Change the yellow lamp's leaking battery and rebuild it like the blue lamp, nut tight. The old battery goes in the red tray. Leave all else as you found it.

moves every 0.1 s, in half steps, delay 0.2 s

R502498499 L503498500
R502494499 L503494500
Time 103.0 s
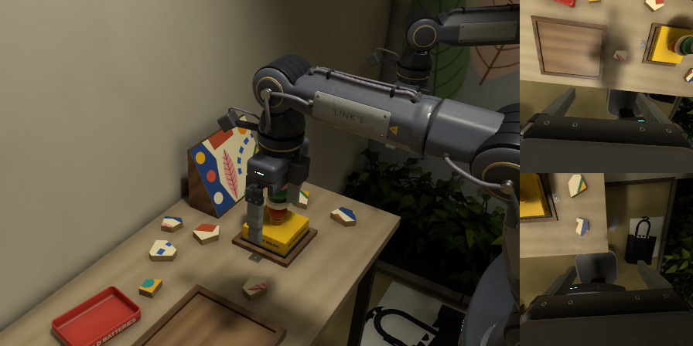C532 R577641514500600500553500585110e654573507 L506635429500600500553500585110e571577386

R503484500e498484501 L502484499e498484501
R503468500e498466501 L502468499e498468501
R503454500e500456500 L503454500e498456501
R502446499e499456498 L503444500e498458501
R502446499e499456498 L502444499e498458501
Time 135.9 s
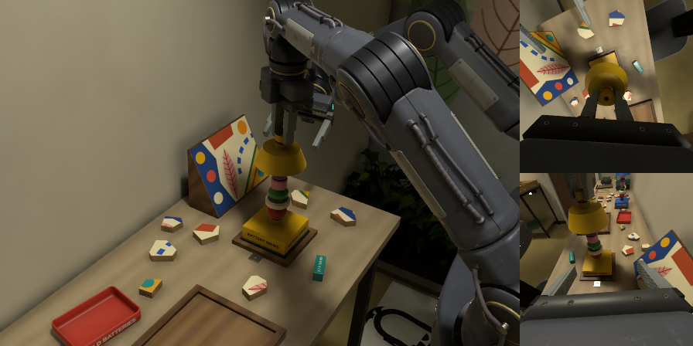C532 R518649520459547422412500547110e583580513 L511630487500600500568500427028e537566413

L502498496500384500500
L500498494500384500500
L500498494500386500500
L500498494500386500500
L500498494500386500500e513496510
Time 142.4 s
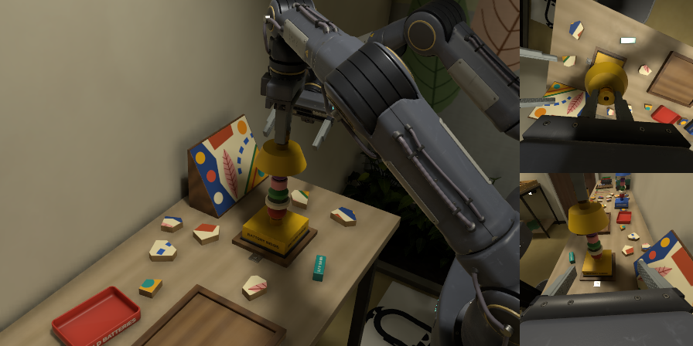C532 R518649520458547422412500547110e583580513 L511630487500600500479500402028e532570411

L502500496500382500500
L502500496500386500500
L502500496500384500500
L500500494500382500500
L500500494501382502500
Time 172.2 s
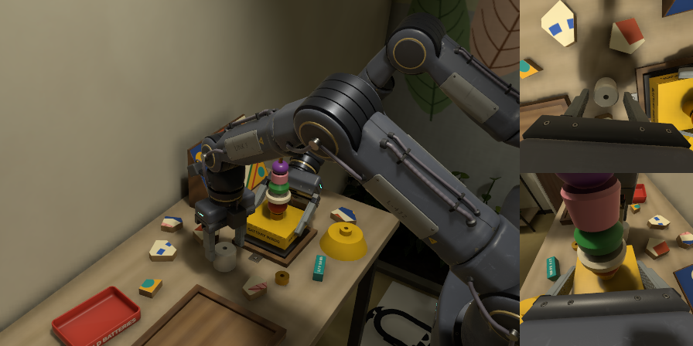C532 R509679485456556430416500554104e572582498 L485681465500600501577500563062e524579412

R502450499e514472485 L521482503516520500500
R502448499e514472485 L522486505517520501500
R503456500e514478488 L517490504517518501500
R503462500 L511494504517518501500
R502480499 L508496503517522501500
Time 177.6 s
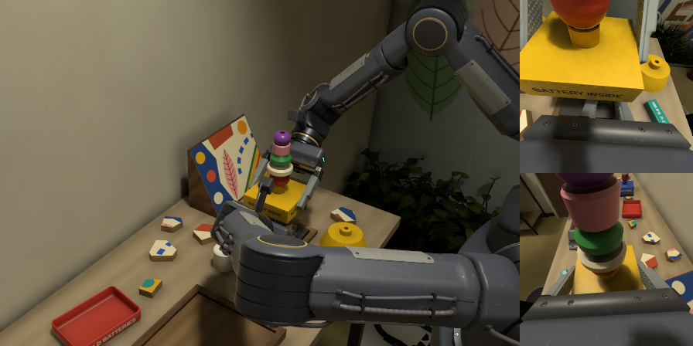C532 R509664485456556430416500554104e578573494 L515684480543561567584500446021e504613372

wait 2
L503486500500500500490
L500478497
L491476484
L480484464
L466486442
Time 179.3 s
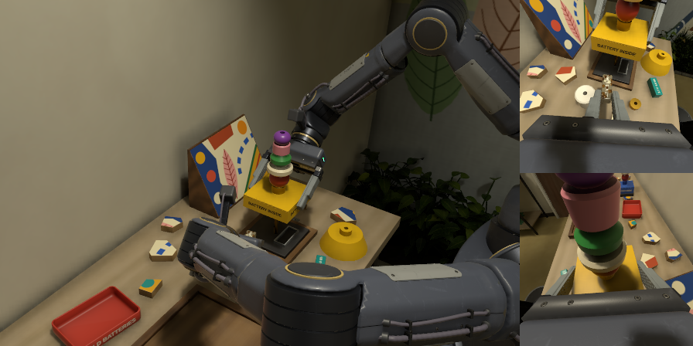C532 R509664485456556430416500554104e577573494 L490672456522562576596500473019e512603348

L458494475500480500500
L457498474500476500500
L446498467500470500500
L436500462500466500500
L428504459501464502500
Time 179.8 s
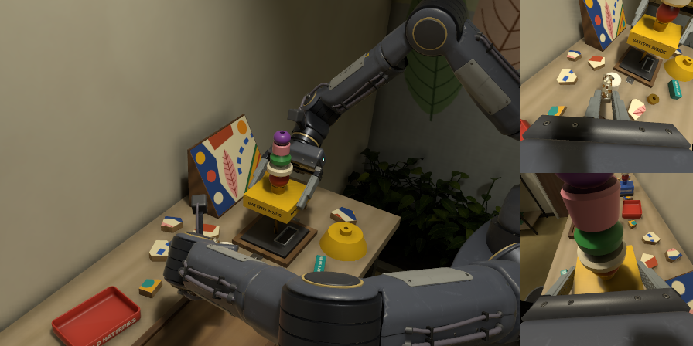C532 R509664485456556430416500554104e577573494 L476671447503561579600500496019e515601343

L424506457501462502500
L421506454498462501500
L424506454498462501500
L425508456500462500500
L435506461500466500500
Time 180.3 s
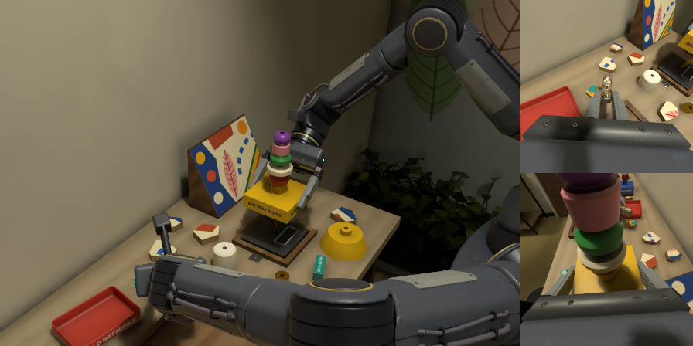C532 R509664485456556430416500554104e577573494 L458672437479561576596500527019e517600341

L446504467500470500500
L455502472500476500500
L461504473500480500500
L451506468498478501500
L442506463500472503500
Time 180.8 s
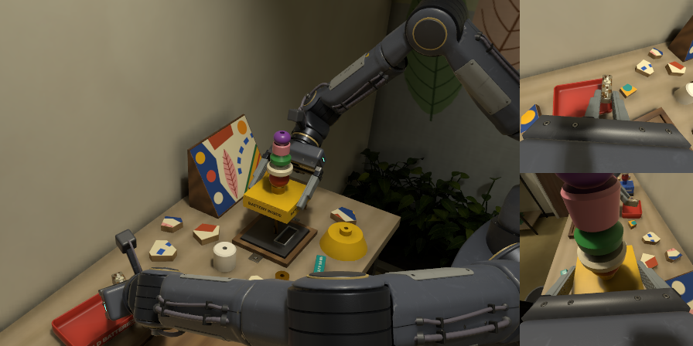C532 R509664485456556430416500554104e577573494 L442674427459561568586500552019e517599342

L451504468500476500500
L469500476500482500500
L487498490
L497498497
hold
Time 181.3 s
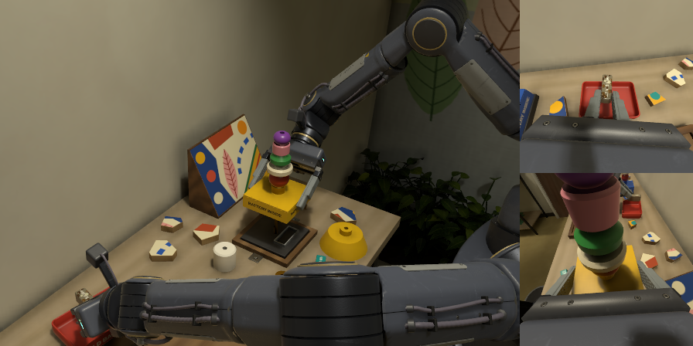C532 R509664485456556430416500554104e577573494 L430676420447561559574500567019e515599345

hold
hold
hold
L504496502500498500500
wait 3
L505512503
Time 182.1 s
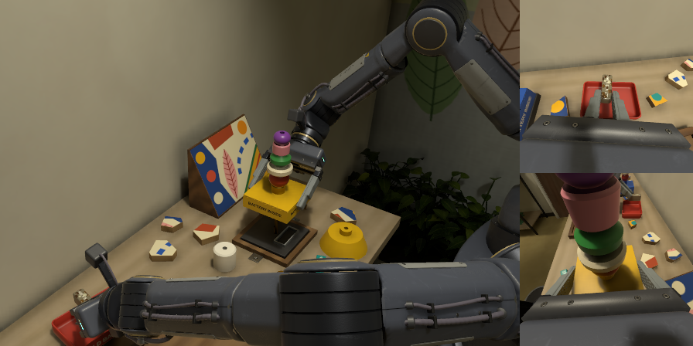C532 R509664485456556430416500554104e577573494 L430676420447562558573500568019e515598346

L507526508
L507538508
L504542505
L504534502
L503522500500500500513
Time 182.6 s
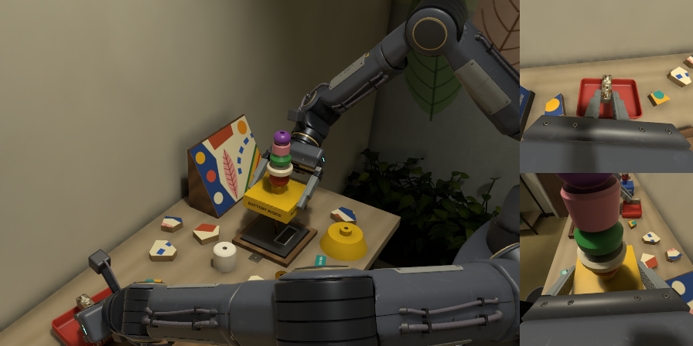C532 R509664485456556430416500554104e577573494 L431682421447562558574500568019e513604346

L503508500
hold
hold
hold
hold
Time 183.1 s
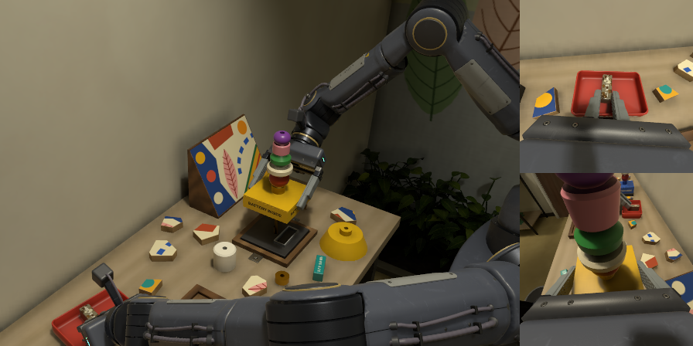C532 R509664485456556430416500554104e577573494 L431687421447562558574500568021e512606346

hold
hold
L504480499
L509464498
L523456502501504502500
L542458509500510500500
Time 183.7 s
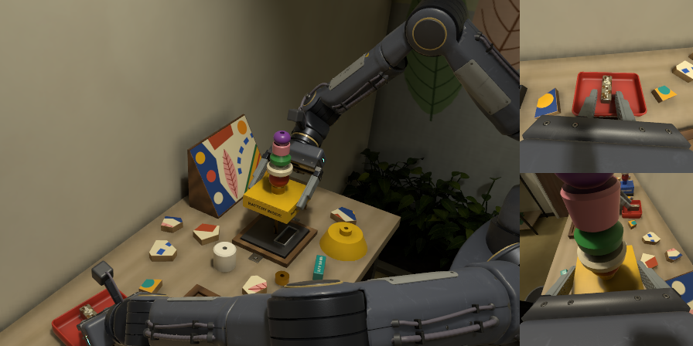C532 R509664485456556430416500554104e577573494 L431684421447562558574500568032e513603346

L568472521500518500500
L594488536500526500500
L606500541500530500500
L613500543500532500500
L612500541500532500500
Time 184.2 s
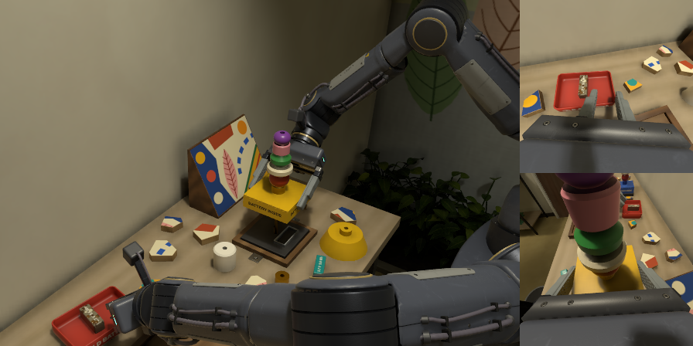C532 R509664485456556430416500554104e577573494 L447678426456562565583500556032e518598341

L612500541500532500500
L612500541500532500500
L613500543500530500503
L613502540500530500500
L613500540500532500500
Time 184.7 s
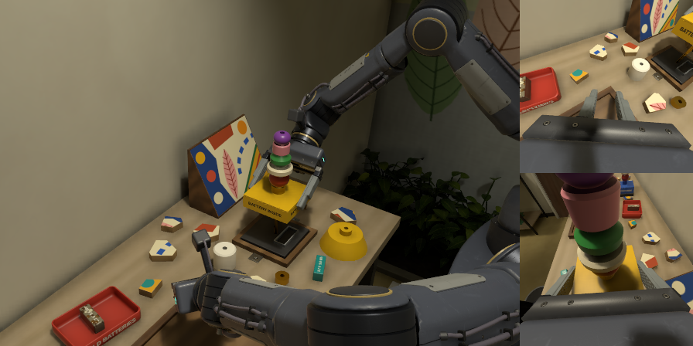C532 R509664485456556430416500554104e577573494 L476679437476562575595500531032e521598336

L613500540500532500500
L613500540500532500500
L613502540500532500500
L612502538500530500500
L611500537500530500500
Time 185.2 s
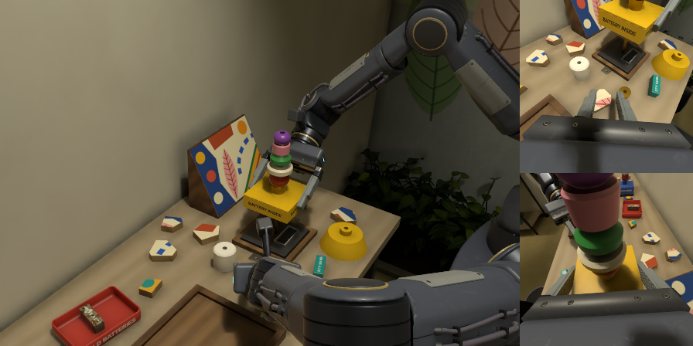C532 R509664485456556430416500554104e577573494 L505679447497562579600500503035e520597338

L607500535500530500500
L582500528500522500500
L555500518500514500500
L526500506500508500500
hold
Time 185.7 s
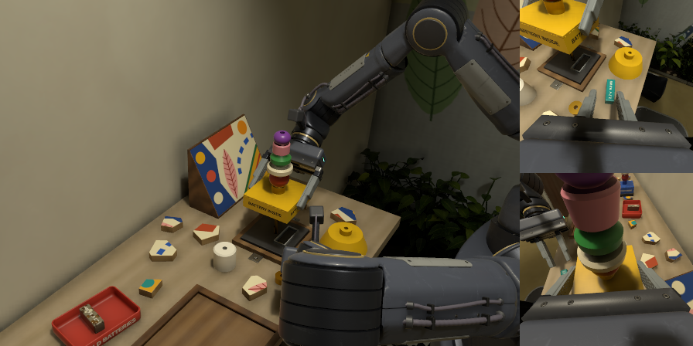C532 R509664485456556430416500554104e577573494 L531680456516562577598501479035e514596348

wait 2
L501498502
hold
L501504502
L501516504499498498500
L501524504
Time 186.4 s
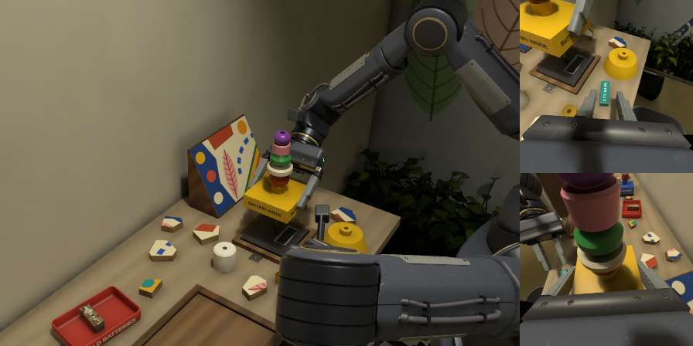C532 R509664485456556430416500554104e577573494 L532680456518562577597501477035e514597349

L501528504
L503524503
L503522500
L503516500
hold
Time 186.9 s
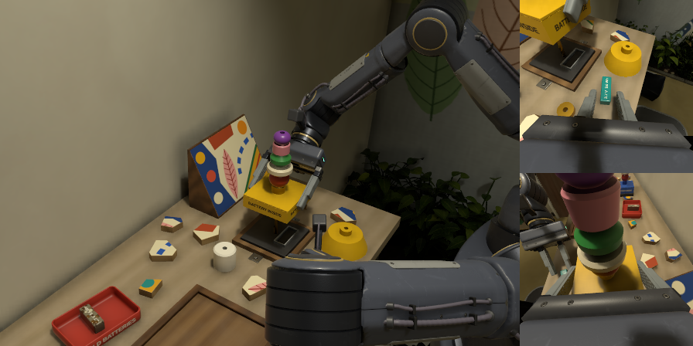C532 R509664485456556430416500554104e577573494 L532687457518562577598500478035e511603351

hold
L502498499500500500465
hold
hold
hold
hold
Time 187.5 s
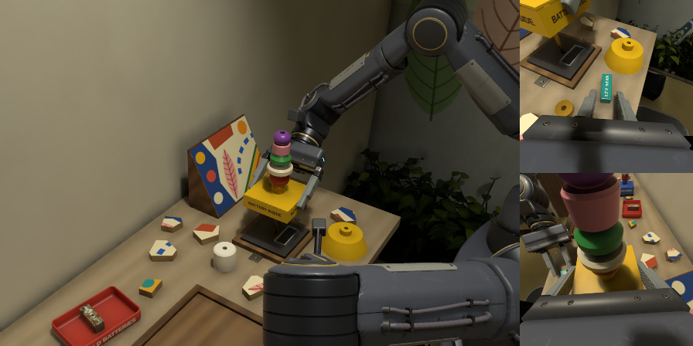C532 R509664485456556430416500554104e577573494 L532688457517562577598500478035e511604351

hold
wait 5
L502500499
hold
hold
L500484500
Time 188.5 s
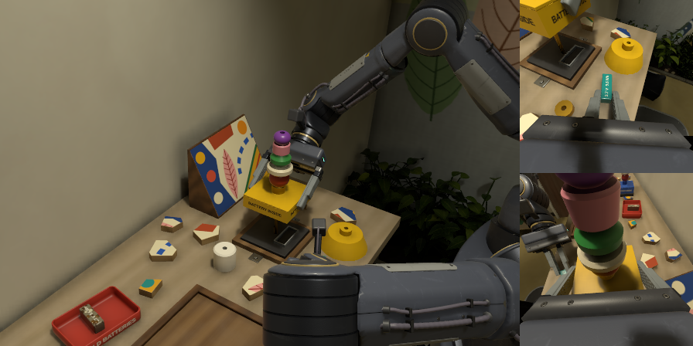C532 R509664485456556430416500554104e577573494 L532688457518562577598500478019e511604351

L498470501
L495464504500502500500
L487468509500506500500
L465478517501514502500
L446486526503524500500e488528508
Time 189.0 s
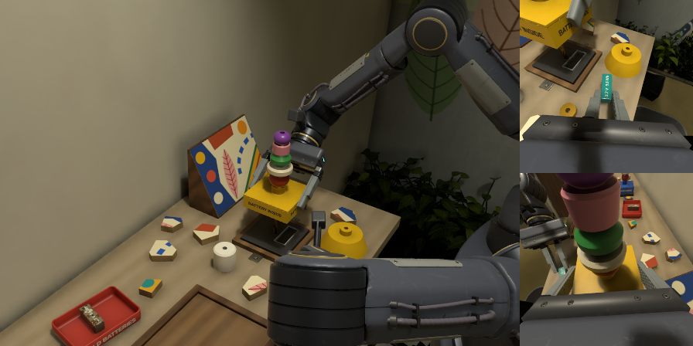C532 R509664485456556430416500554104e577573494 L531682458518562576597499477019e513599350

L428492533502530499500e478544524
L422492538500532500500e473550539
L435496535498528501500e475544548
L455498533500524500500e479536549
L480500535500516500500
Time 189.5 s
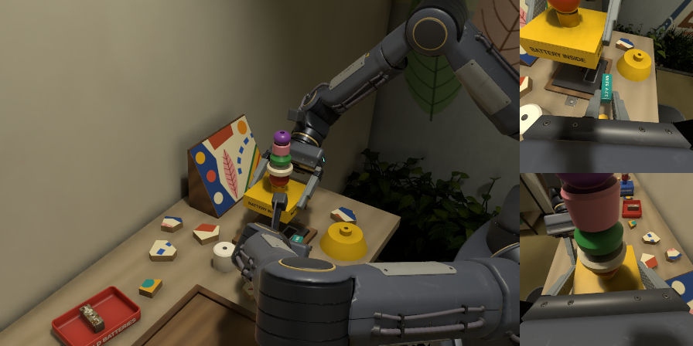C532 R509664485456556430416500554104e577573494 L514680465536561570589499455019e508609357

L500500540
L516502544
L526502546
L524502534
L517504523
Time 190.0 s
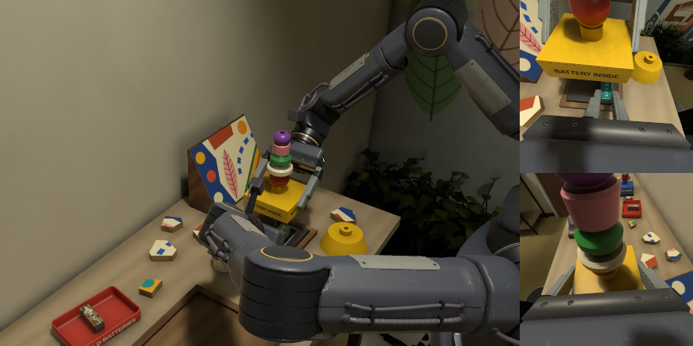C532 R509664485456556430416500554104e577573494 L511680476543562566585499447019e505612368

L508502509
hold
hold
L503502497501500502500
L503504497501502502500
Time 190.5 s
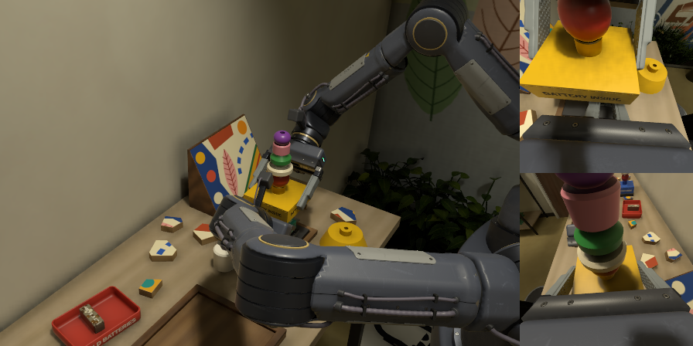C532 R509664485456556430416500554104e577573494 L514681480542562566585499447019e504612371

L503506497
L503504500
L504504502
L505502503
L504504502498500501500
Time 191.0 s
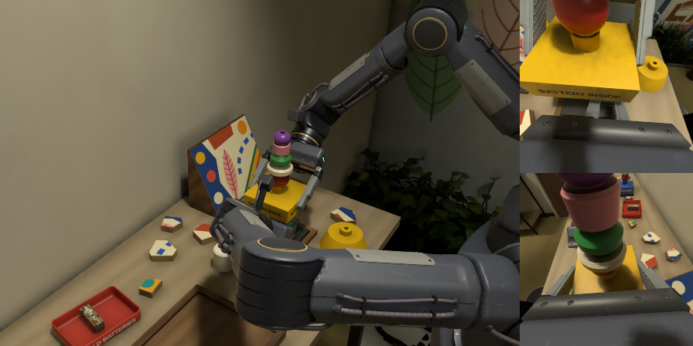C532 R509664485456556430416500554104e577573494 L514682480543561566584500446019e504613371

L503504500
L503506500498500501500
L502510499497500503500
hold
hold
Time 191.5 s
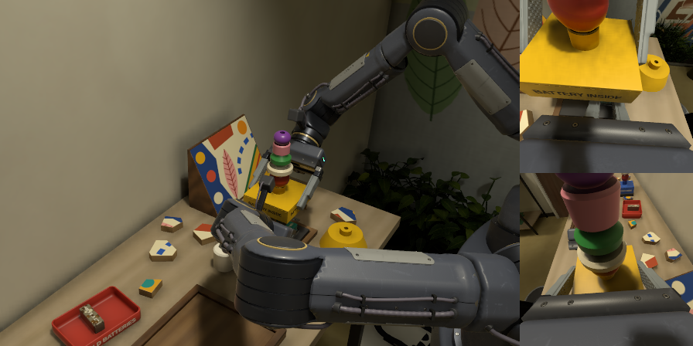C532 R509664485456556430416500554104e577573494 L515684480542562566584500446019e504613372

L503498500500500500500
hold
hold
hold
L503498500500500500510
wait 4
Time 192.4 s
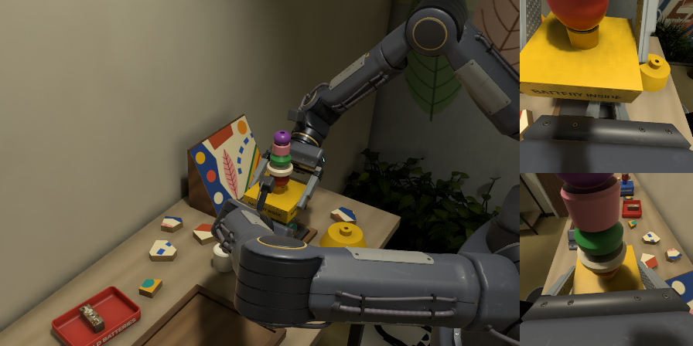C532 R509664485456556430416500554104e577573494 L515684480542562566584500446019e504613372

L498498494
L493496485502500499500
L480490467
L470484452
L468480456500498500500
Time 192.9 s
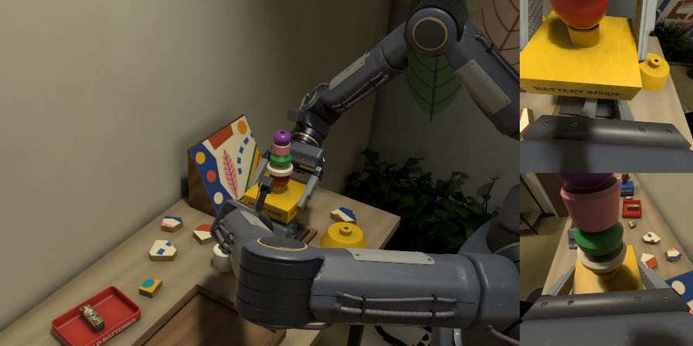C532 R509664485456556430416500554104e577573494 L514683478542562566584500446029e505614369

L475482471497496500500
R503510500 L479482484490488501500
R503524500 L475480490483480499500
R503540500 L475478495479474500500
R501548502 L475478498477472498500
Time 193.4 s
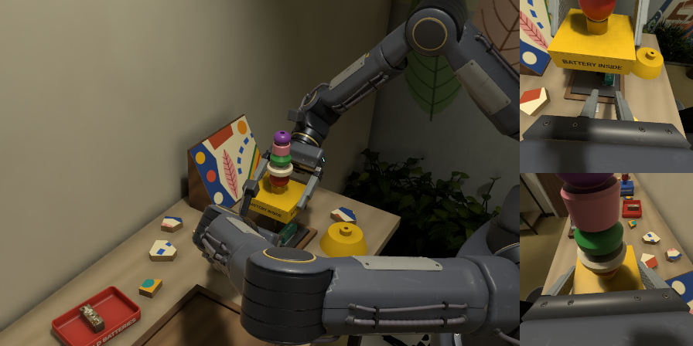C532 R509666485456556430416501554104e576575494 L506679470538565566587498451029e507606364

R503556500 L477480501479474500500
R503554500 L484486500483480499500
R503546500 L489492499482478500500
R503532500 L489496496479474500500
R503520500 L489496496477472498500
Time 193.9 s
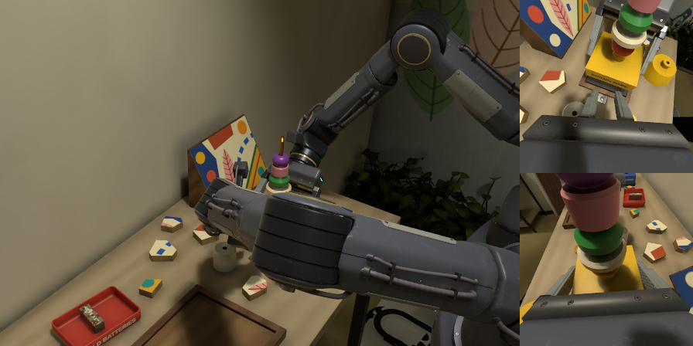C532 R509678485456556430415501553104e572582497 L500675469526575561595490471029e510594369

R503514500 L490498495475472498500
R503508500 L490500495476472500500
L490500495476470500500
L489500493476470500500
L488500495475470498500
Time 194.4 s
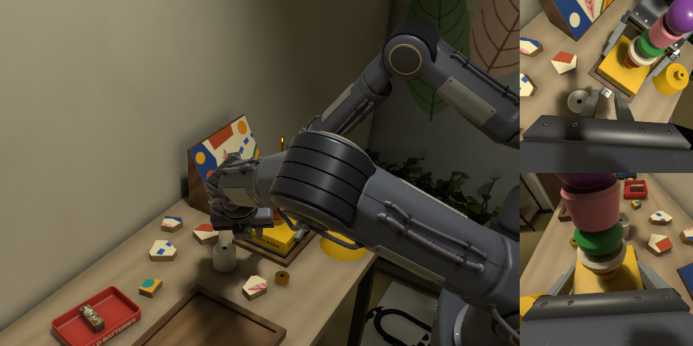C532 R509684485456556430416500554104e570586498 L497674468514586549599486498029e515581379

L485500495476472500500
L485502495476472500511
L485502495477472498500
L485502495477472498520
L484502493476472500500
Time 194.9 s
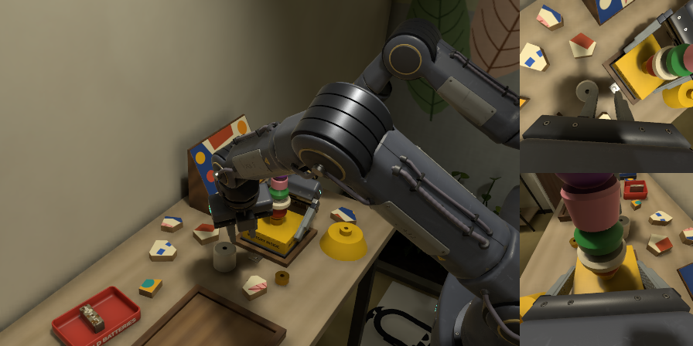C532 R509684485456556430416500554104e570586498 L492675467503595530595488530029e522573395

L484504493476472500517
L481504493476470500500
L481502493476472500503
L485500495480478498500
L490500498486484499500
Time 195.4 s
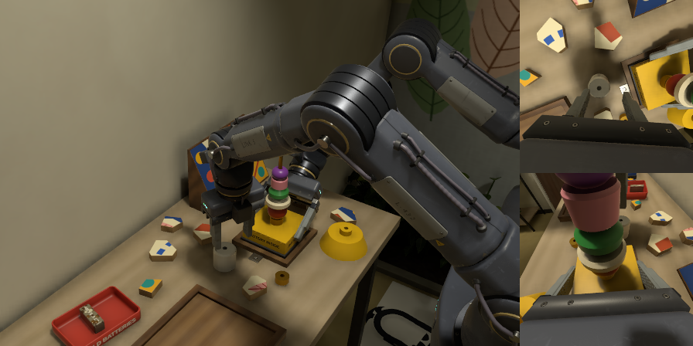C532 R509684485456556430416500554104e570586498 L488676465500599511584495553058e525574405

L496500498
hold
hold
R502498499500500500510 L502514499
L500528500
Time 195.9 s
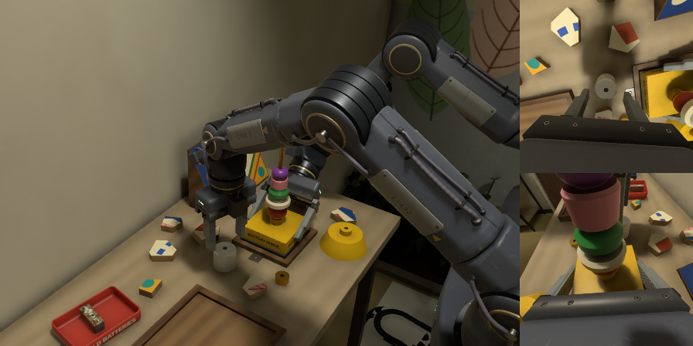C532 R509684485456556430416500554104e570586498 L485676465500600500577500563061e526577411

L499544498
L499548498500498500500
R502500499 L502542499
R503498500 L502528499500500500460
R504486505 L502512499500500500460
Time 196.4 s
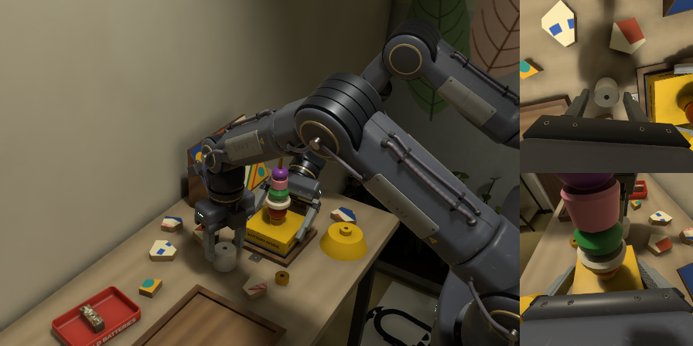C532 R509684485456556430416501554110e570586498 L485686465500600500577500564061e523582413

R507472508 L502504499500500500460
R512458514
R519450526 L503498500500500500460
R532456546 L503498500500500500490
R544464567 L503498500500500500490
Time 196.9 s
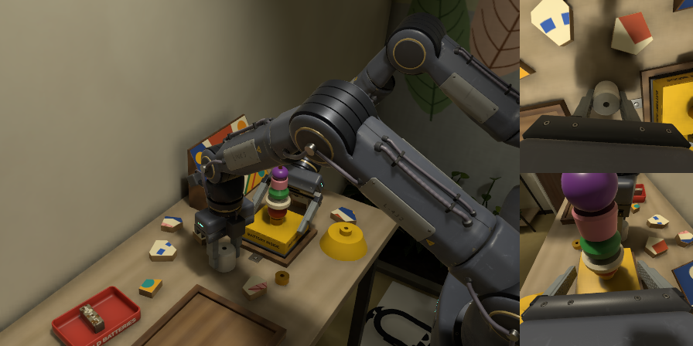C532 R511679487456556430416500554110e572583498 L485689465500600500577500564043e522583414

R552470579 L502498499501500502490
R555470582
R552472579 L502498499500500500500
R550472573
R540480556
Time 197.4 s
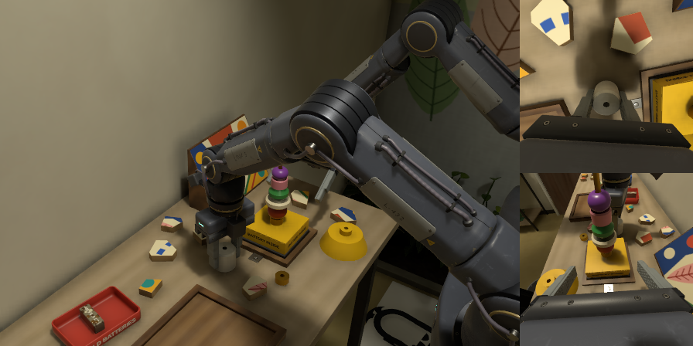C532 R523669506456556430416500554110e582577507 L485689465500600500577500564043e522583414

R524486534
R510494515
R504496505
hold
hold
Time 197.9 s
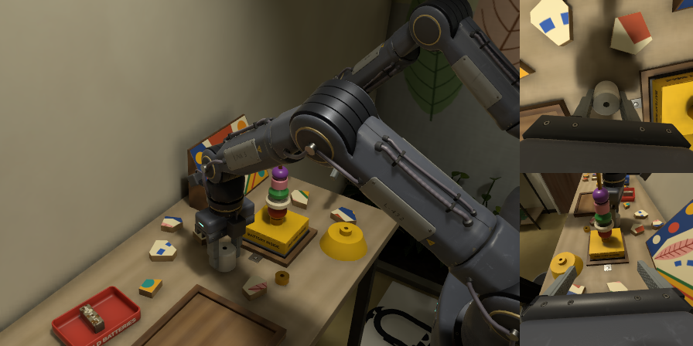C532 R530666517456556430416501554110e585577511 L485689465500600500577500564043e522583414

hold
hold
hold
R500500497
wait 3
L502482499
L502460499
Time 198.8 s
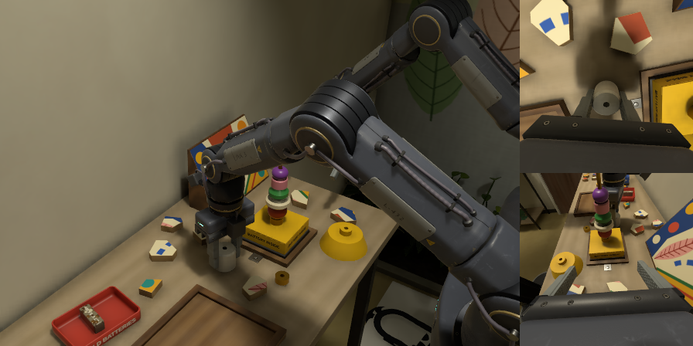C532 R529666516456556430416501554110e585577511 L485689465500600500577500564043e522583414

L502430499
L502408499
L502394499
L502392499
L500388497
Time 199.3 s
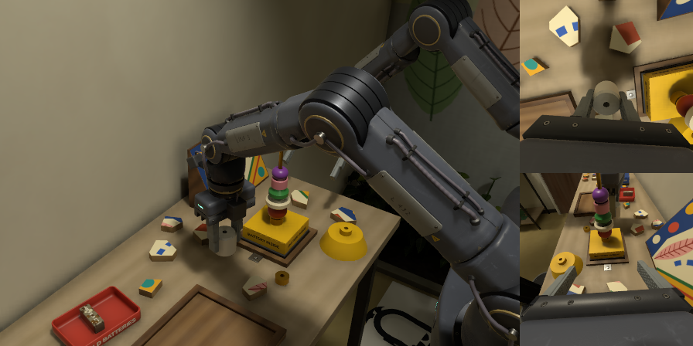C532 R530666516456556430416501554110e585577511 L485673465500600500577500564043e527574409

L500386497
L502388499
L503388500
L511392507
L523398515
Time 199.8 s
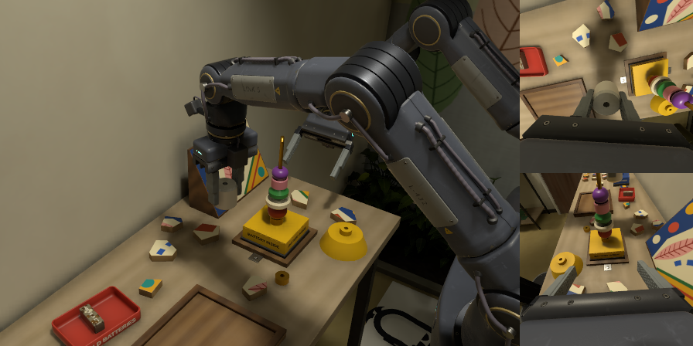C532 R529666516456556430416501554110e585577511 L485644465500600500577500564043e533565405

L543416532
L562434547
L575462560
L581480567
L579494564
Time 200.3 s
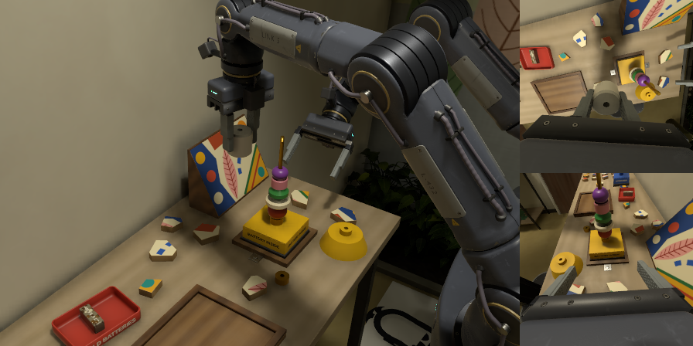C532 R529666516456556430416501554110e585577511 L493623471500600500577500564043e539562407

L570500554
L547512536
L521520516
R500498497 L507518502
hold
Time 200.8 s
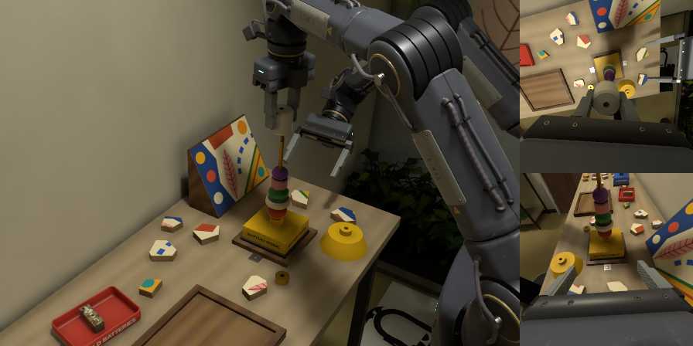C532 R530666517456556430416501554110e585577511 L511622487500600500577500564043e545561416

hold
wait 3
L500498497
L499498496
hold
hold
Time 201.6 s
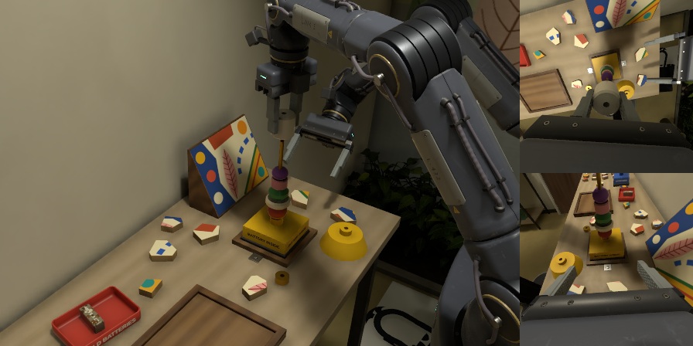C532 R530666516456556430416501554110e585577511 L511624487500600500577500564043e545561416

hold
L504502499
L504504499
L503506500
L502508499
hold
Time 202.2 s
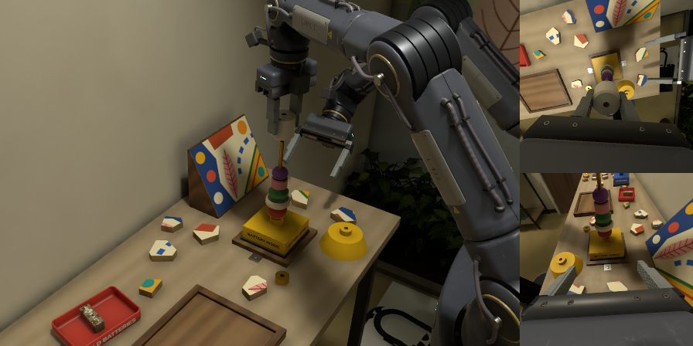C532 R530666516456556430416501554110e585577511 L511625487500600500577500564043e545561416

hold
hold
L502506499
L502518499
L500540497
